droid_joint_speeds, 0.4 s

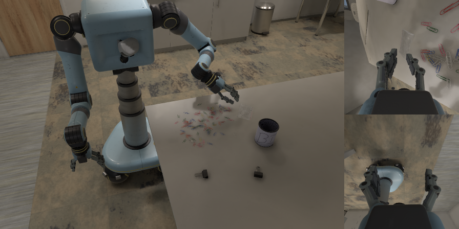R joints 30 0 87 0 -115 0, 501 -241 682, -8 0 -100, 0 -100 0, 104. L joints -16 44 135 -13 -94 -7, 367 496 796, 44 68 -59, -26 -53 -81, 25. Torso joints 328. Camera 1261 -36 1614, -72 17 -67, 25 97 -2

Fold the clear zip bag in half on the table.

[0.00, 0.00, 0.00, 0.00, 0.00, 0.00, 0.00, 0.20, 0.07, -0.08, 0.26, -0.21, 0.58, 0.42, 0.000]
